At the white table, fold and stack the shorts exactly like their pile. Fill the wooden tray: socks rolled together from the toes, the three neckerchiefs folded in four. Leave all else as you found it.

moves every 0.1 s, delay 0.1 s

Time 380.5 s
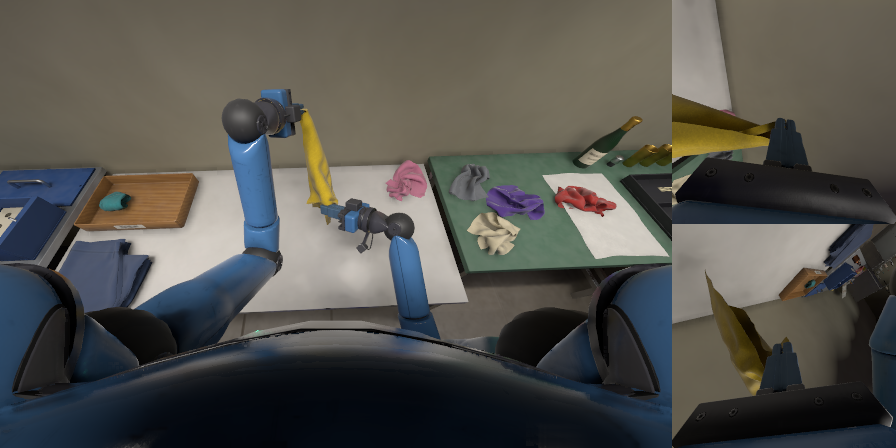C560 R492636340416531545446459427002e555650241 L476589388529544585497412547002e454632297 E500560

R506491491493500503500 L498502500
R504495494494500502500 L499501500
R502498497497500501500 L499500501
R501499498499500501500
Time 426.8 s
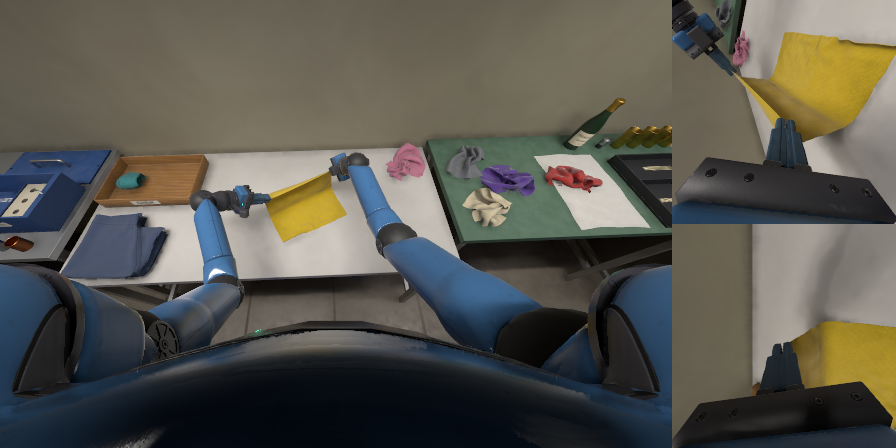C560 R496677416464572559538569439002e538623305 L435677378566557549454582466002e430641277 E500560

R503509486 L503508486
R504509486 L503509486500500501500
R505510487501501500500 L504510487499502502500
R507512487 L505511488497503503500
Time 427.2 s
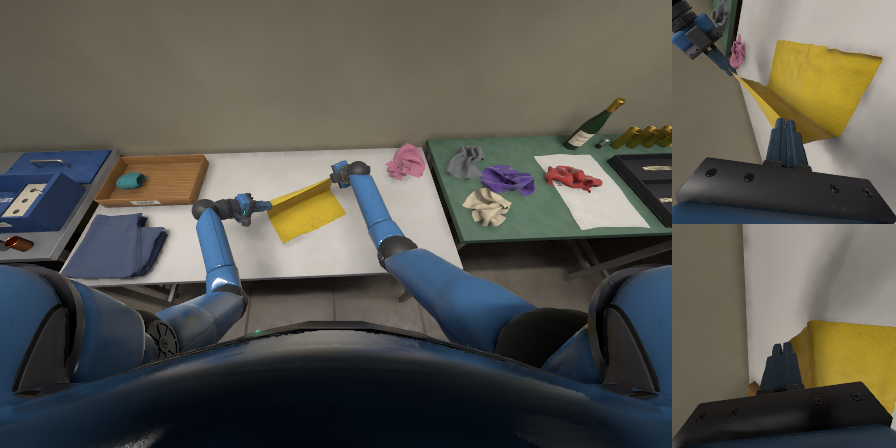C560 R498681410464572559538569439002e540629298 L436681372566558548453581466002e433644272 E500560

R508513487 L506512488497503504500
R508513487500500501500 L508513488498503504500
R509514487501501501500 L508514488498503503500
R509514487 L507514488498503503500
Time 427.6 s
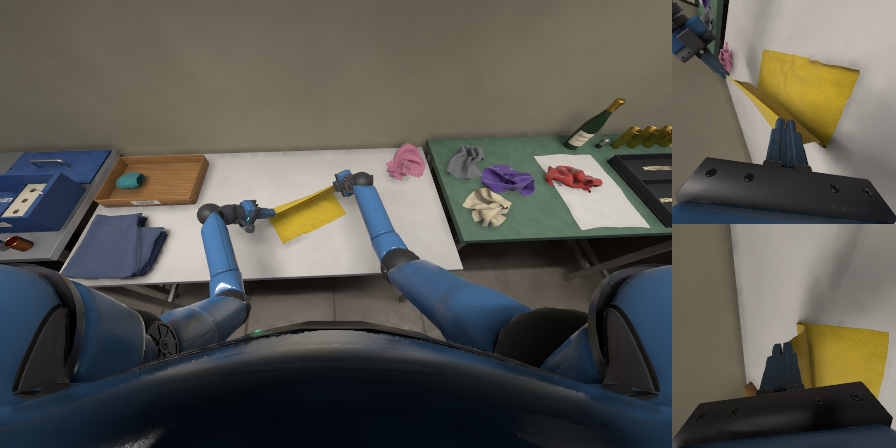C560 R502687404464571560537570439002e542634292 L440687367564563543447577465002e435645269 E500560

R508514487 L507514488497503504500
R507514488 L507514488
R507515489 L507514489499501502500
R507515489 L507515488499500502500
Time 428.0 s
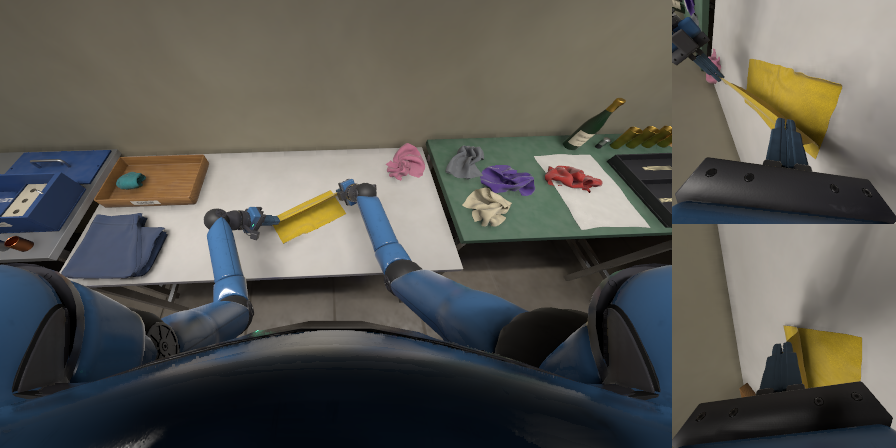C560 R505693399464571560536570439002e544638287 L443693362563567539443574465002e437646266 E500560

R507514489 L506515488499500502500
R507515489 L506514489499500502500
R506513490 L505513490499500502500
R505511492 L504511492
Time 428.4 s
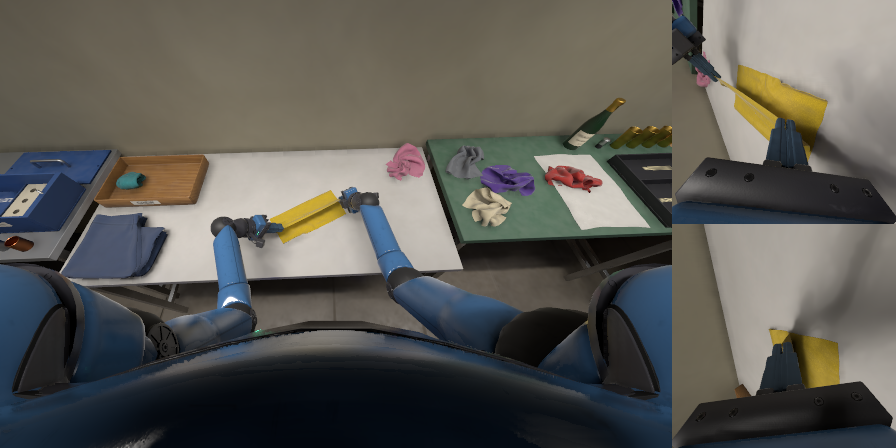C560 R508700394464571560536570439002e546640283 L445700358561570538441572463002e439647262 E500560

R503507495 L503508494499500501500
R502504497 L502504497499500501500
hold
hold
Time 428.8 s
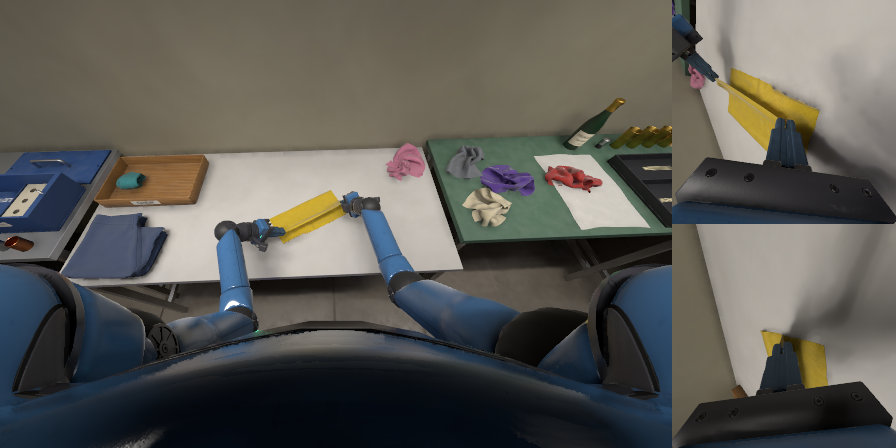C560 R509702392464571561536570439002e546641281 L446702356560570537440571463002e440648261 E500560

R500500500
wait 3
L499500500
hold
L499499499
hold
hold
L500500500
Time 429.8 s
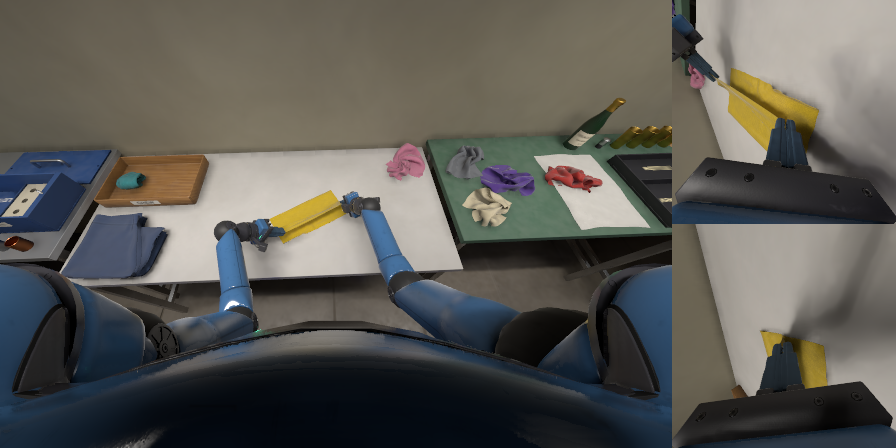C560 R508702392464571560536570439002e546641281 L446702356560570537440571463002e440648261 E500560

hold
R501501499 L500501499
R501502499 L501502498
R501505498 L502504496
R501507496 L502507493
R502509495 L503509492
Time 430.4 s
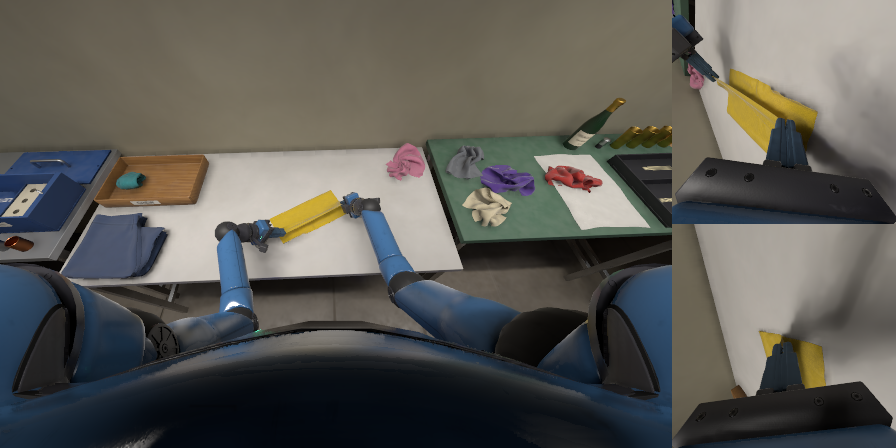C560 R509704392464571560536570439002e546641281 L447703355560570537440571463002e440648259 E500560

R502509495 L504510492
R501508496 L503509493
R501506497 L502506495
R500504498 L501504497
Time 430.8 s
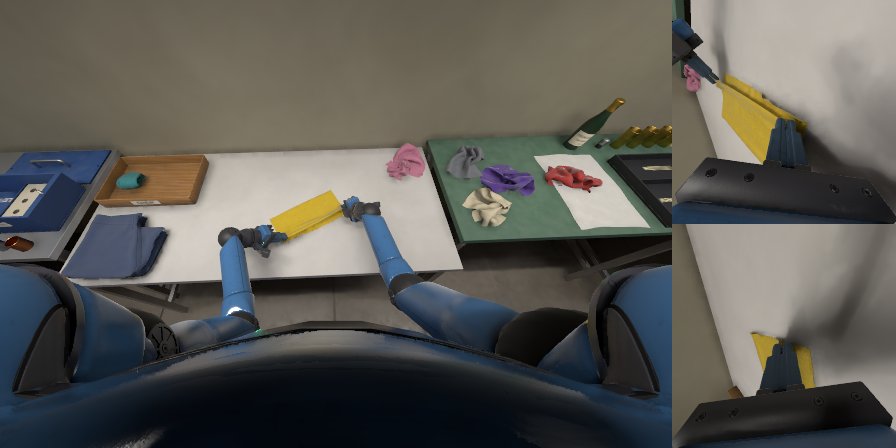C560 R509707390464571560536570439002e546641280 L448707352560570537440571463002e441648257 E500560

L501502498
R500500500
hold
hold
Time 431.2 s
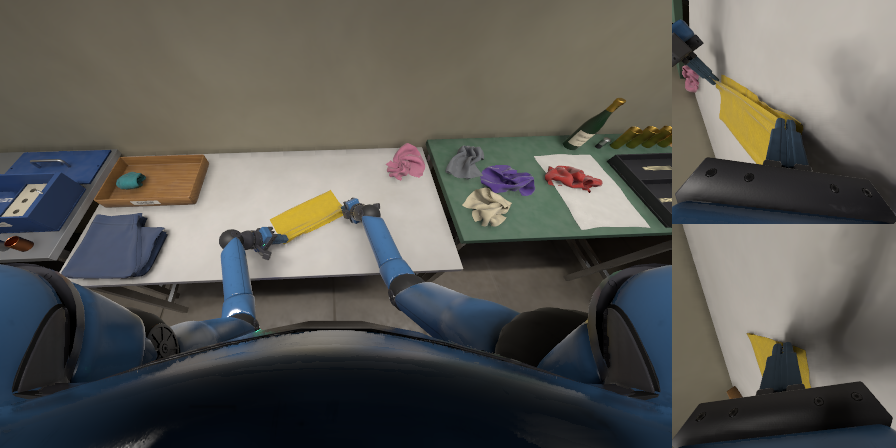C560 R509708390464571561536570439002e547641280 L449708351560570537440571463002e441648257 E500560

R500500500500500500506 L500499500500500501510
L500499500500500501506
R500499500500500500509 L500499500500500500509
R500498500 L499499500
R500498500500500500505 L499499500500500500510
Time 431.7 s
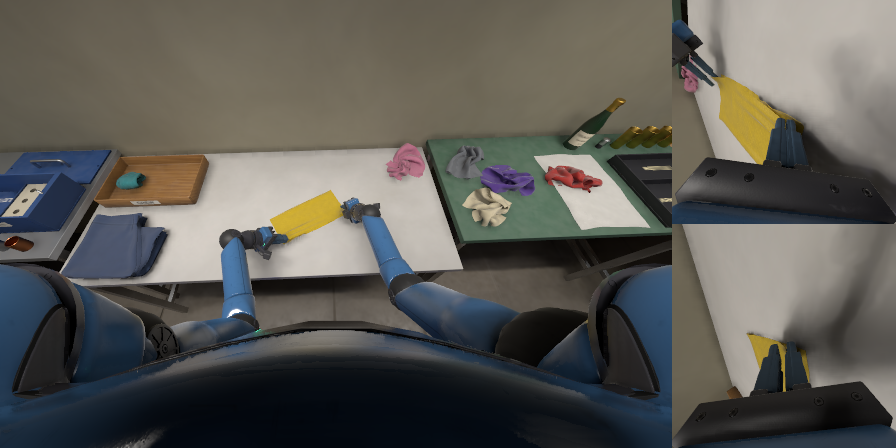C560 R509708390464571560536570439011e547641280 L449708351560571537440571463006e441648257 E500560

L500499499
R501499500 L500498499
R502498499 L498498499
R503498497 L496498498
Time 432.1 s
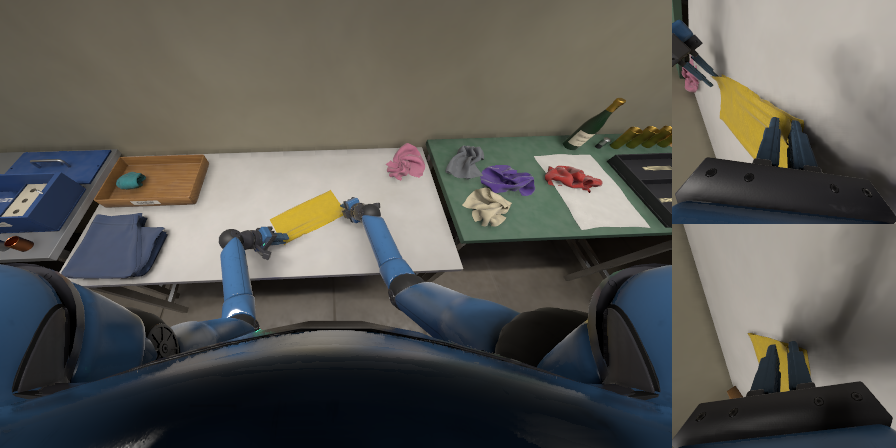C560 R510708390464571560536570439016e547642280 L448707351560571537440571463016e441648256 E500560

R505499494 L494498496
R508499492 L491498493
R509498491 L488498492
R510497491 L488498492
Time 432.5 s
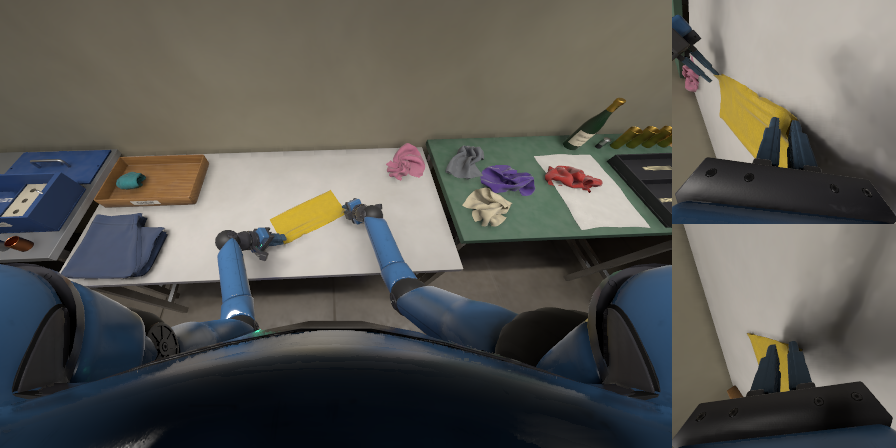C560 R512707387464571560536570439016e548643275 L445707349560571537440571463016e441649255 E500560

R510498492 L489498493
R509498494500500500508 L490498494500500500508
R509494498 L492494495
R508487501500500500516 L494487496500500500516
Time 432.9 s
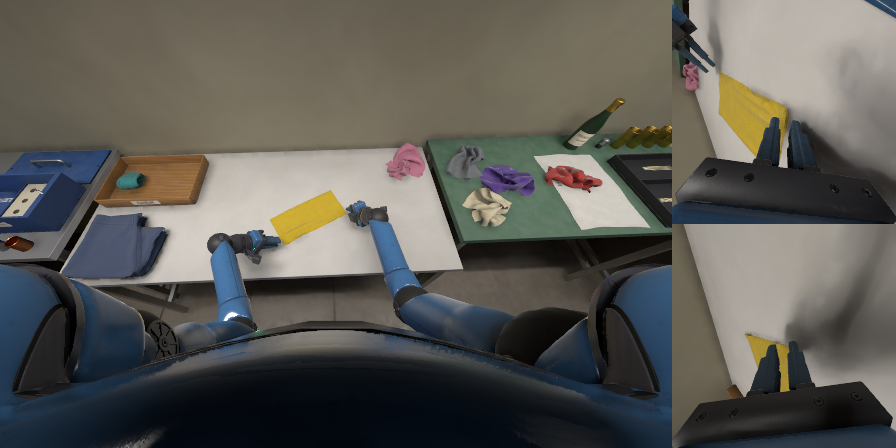C560 R516706384464571560536570439016e550645272 L440706346560571537440571463016e441649254 E500560

R507480503 L496481497
R507475504500500500510 L497475497500500500524
R506476504 L497475498
R504481503 L498480499
